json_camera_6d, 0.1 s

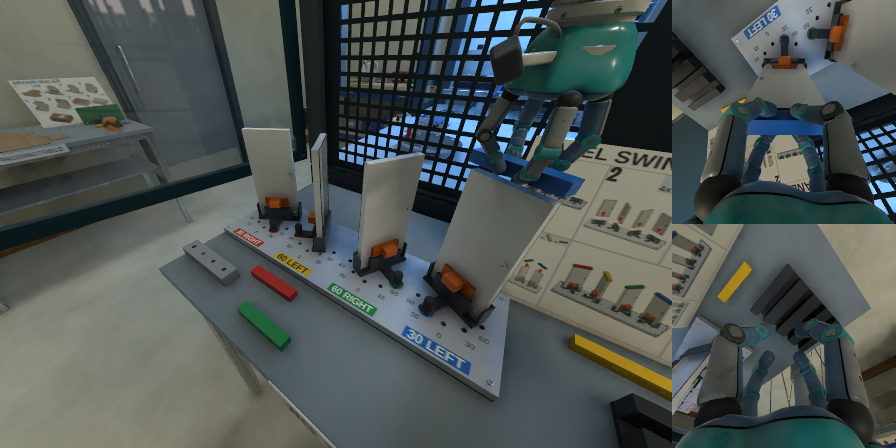R 411 117 108, 0 80 59, -60 47 -64, 36, tips 0 -24 123, 25 0 123, 0 25 123, -25 0 123. L 215 -67 264, 5 79 61, -93 -18 31, 26, tips 0 19 121, 19 0 122, 0 -21 122, -22 0 122. Base. Head 25 37. Camera 375, 0 -80 -60
{"right": {"position": [0.411, 0.117, 0.108], "rotation": [0.798, 0.359, -0.484, -0.603, 0.473, -0.643], "gripper": 0.036, "thumb": [0.000, -0.024, 0.123], "index": [0.025, 0.000, 0.123], "middle": [0.000, 0.025, 0.123], "ring": [-0.025, 0.000, 0.123]}, "left": {"position": [0.215, -0.067, 0.264], "rotation": [-0.352, 0.588, -0.729, -0.935, -0.179, 0.307], "gripper": 0.026, "thumb": [0.000, 0.019, 0.121], "index": [0.019, 0.000, 0.122], "middle": [0.000, -0.021, 0.122], "ring": [-0.022, 0.000, 0.122]}, "base": [0.000, 0.000, 0.000], "head": [0.437, 0.638]}

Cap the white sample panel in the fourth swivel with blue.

{"right": {"position": [0.411, 0.117, 0.108], "rotation": [0.798, 0.359, -0.484, -0.603, 0.473, -0.643], "gripper": 0.037, "thumb": [0.000, -0.024, 0.122], "index": [0.025, 0.000, 0.124], "middle": [0.000, 0.025, 0.123], "ring": [-0.025, 0.000, 0.123]}, "left": {"position": [0.216, -0.060, 0.268], "rotation": [-0.347, 0.594, -0.726, -0.936, -0.175, 0.305], "gripper": 0.012, "thumb": [0.000, -0.007, 0.105], "index": [-0.019, -0.002, 0.092], "middle": [-0.001, 0.019, 0.089], "ring": [0.017, -0.002, 0.091]}, "base": [0.000, 0.000, 0.000], "head": [0.437, 0.638]}
